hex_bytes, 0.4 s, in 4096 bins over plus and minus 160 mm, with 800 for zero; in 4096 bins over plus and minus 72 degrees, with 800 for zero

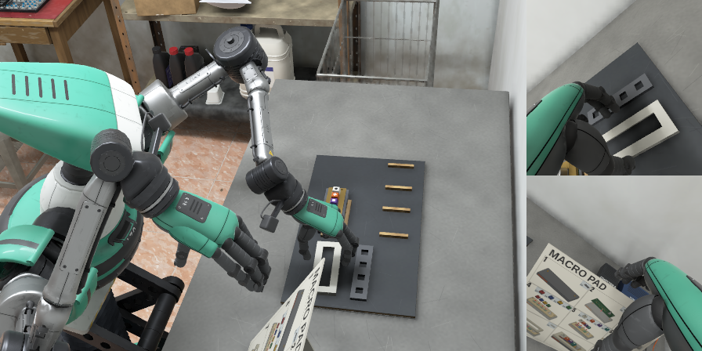R -126 690 630, 0 100 0, 97 0 -24, 96, tips 15 -12 123, 21 106 124, 4 106 125, -13 107 122, -28 104 102. L 26 1028 943, 1 100 0, -98 1 18, 62, tips 15 -9 124, 24 -85 125, 6 -85 125, -10 -40 66, -21 -39 60. Base. Camera 1077, -6 65 76, 100 10 0

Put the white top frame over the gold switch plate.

8008008008008008000008008008008008008008008008008008008008008008007FB80290F7FF8007F15B0800800800800800800800800800800800800800800800800800800
